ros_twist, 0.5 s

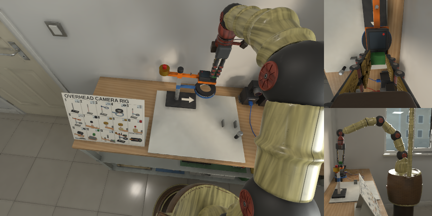R 676 181 1136, 7 -4 -100, 96 27 5, 35. Camera 42 218 1730, 48 19 -86, 36 -93 0

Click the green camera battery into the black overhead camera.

twist: {linear: {x: 0.011, y: -0.004, z: -0.018}, angular: {x: 0.14, y: 0.15, z: 0.02}}
gripper: {position: 0.023}
